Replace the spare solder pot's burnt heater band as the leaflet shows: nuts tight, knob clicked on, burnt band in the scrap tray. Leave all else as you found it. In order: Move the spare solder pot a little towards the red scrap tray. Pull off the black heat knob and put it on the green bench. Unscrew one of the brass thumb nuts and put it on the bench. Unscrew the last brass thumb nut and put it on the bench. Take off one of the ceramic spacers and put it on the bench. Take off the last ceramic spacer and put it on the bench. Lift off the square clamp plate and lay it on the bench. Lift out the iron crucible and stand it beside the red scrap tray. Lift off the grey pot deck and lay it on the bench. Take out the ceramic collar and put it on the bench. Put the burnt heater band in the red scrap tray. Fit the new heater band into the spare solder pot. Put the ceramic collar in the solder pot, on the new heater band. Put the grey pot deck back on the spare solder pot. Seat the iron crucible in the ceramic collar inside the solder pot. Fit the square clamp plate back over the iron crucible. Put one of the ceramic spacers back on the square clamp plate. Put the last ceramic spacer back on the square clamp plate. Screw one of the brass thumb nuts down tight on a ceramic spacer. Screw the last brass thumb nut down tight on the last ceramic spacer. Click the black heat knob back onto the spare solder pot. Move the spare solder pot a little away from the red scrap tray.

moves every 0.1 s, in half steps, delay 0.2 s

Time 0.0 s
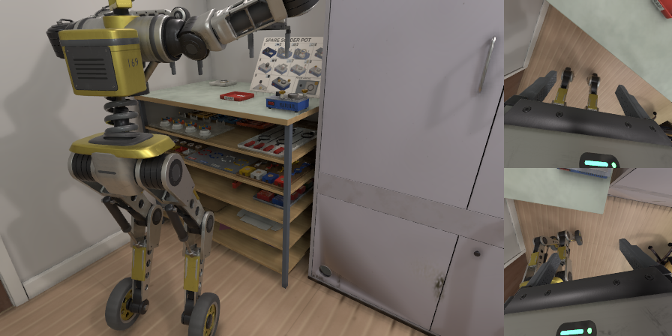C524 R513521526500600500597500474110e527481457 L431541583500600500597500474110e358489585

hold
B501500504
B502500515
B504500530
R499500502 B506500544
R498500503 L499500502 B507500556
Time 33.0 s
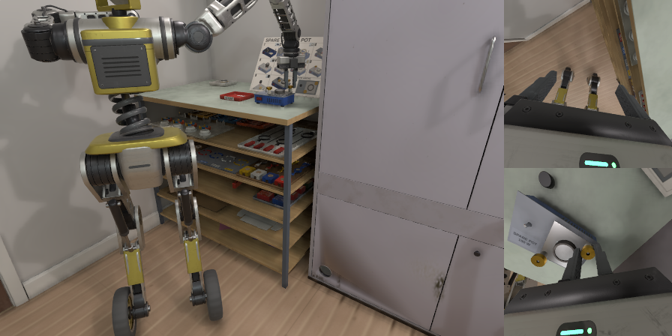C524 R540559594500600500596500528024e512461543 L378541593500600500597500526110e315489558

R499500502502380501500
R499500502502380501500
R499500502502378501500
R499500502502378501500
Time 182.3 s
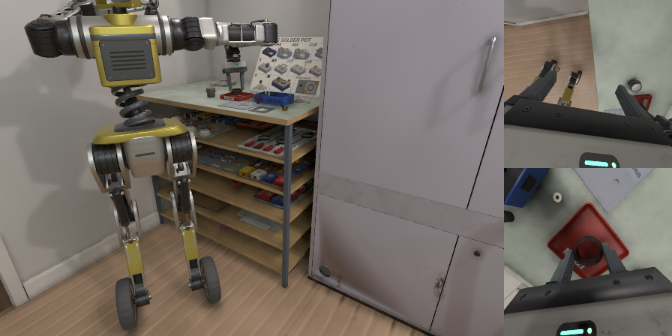C524 R479568629507598484409500460052e513504577 L389525626500600500585500553110e340481575

hold
R500500500
hold
R500500500500500500511
hold
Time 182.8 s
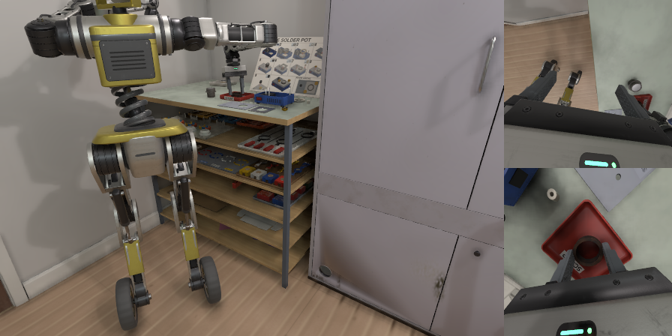C524 R479571629507598484409500460052e513505577 L389525626500600500585500553110e340481575

hold
hold
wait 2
R502476501 L508474483
R506450505500504500500 L519446464
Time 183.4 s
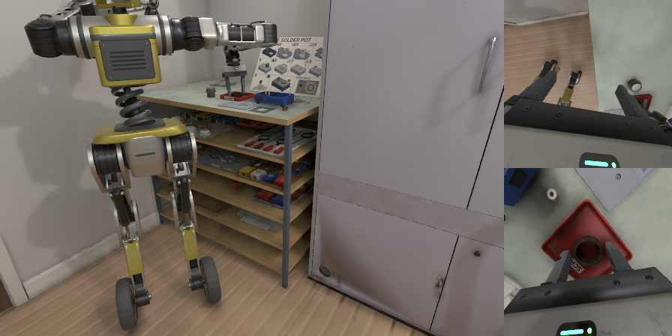C524 R479571629507598484409500460063e513505577 L389525626500600500585500553110e340481575

R517426511500508500500 L529430444
R527420517500512500500 L537428432
R529428521500514500500 L540430427e507442475
R526442518500514500500 L541434423e510440472
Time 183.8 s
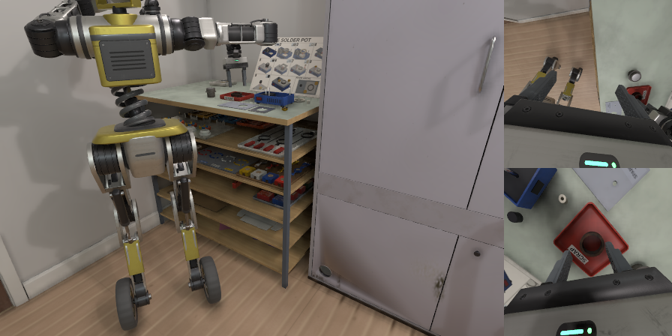C524 R481562630507598484407500462063e513504577 L393515620500600500585500553110e340476573

R517468511 L537450428e510450475
R507490503500504500500 L533466439e510458475
L520484465e508472483
hold
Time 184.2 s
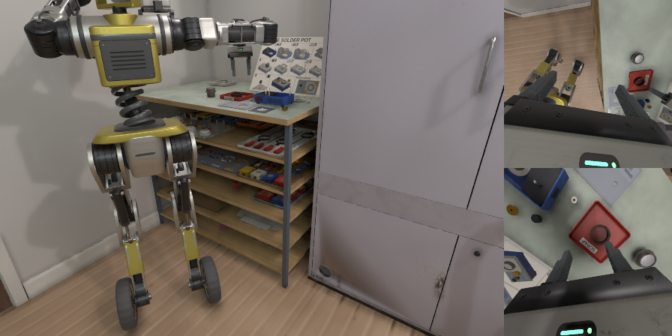C524 R486550633505599483404500471063e513503577 L402501602500600500584500553110e341464568

hold
hold
L500500500 B501500501
B508500506
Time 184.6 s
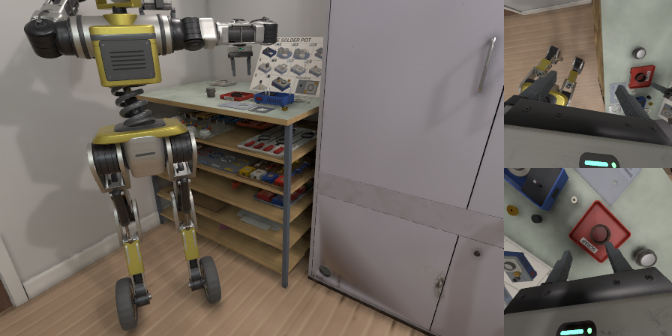C524 R486550633505599484404500471063e513503577 L404500600500600500584500553110e342461566

B522500517
B538501528
R495502506 B550502537
L495502503 B556502542
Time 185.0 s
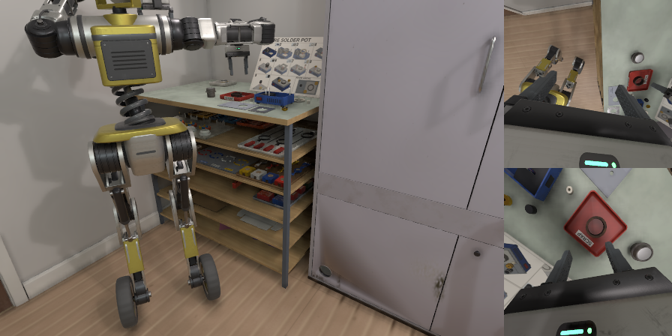C524 R480550641505599484405500468063e510503583 L399500604500600500583500556110e339461568

B557502543
B552502539
R500500500 B543502532
B529501522
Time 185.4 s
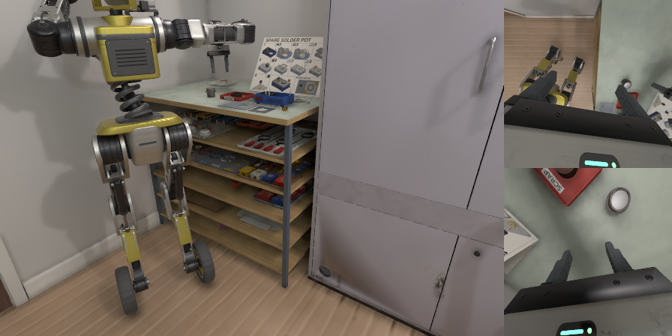C524 R454550672507599484410500457063e492503616 L378500626500600500575500566110e324461581

B512500510
R504498495 L505498497
hold
R501500498
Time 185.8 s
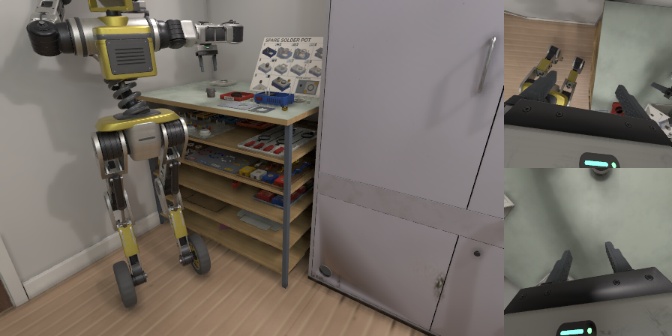C524 R440550685508598485412500452063e479503635 L367500634501600500572500570110e313461588

hold
hold
hold
hold
